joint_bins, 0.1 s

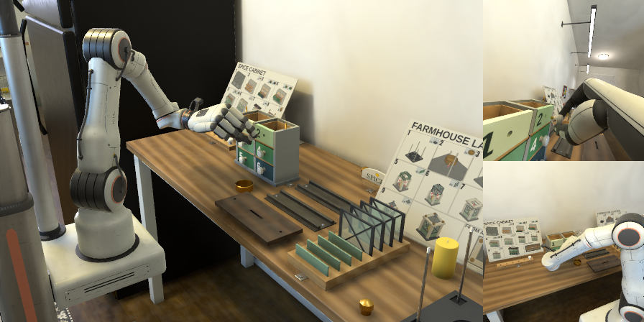R joints -41 14 123 -120 117 123, 564 56 165, 61 -54 -58, 3 -71 70, 6, tips 21 47 176, 23 85 178, 10 64 89, -14 61 79, -31 59 72. Torso joints 363. Base. Camera -218 -1162 694, 48 78 -39, 85 -53 -2

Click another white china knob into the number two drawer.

129 129 127 128 127 128 0 128 128 128 128 128 128 128 128 128 128 128 128 128 128 128 128 128 128 128
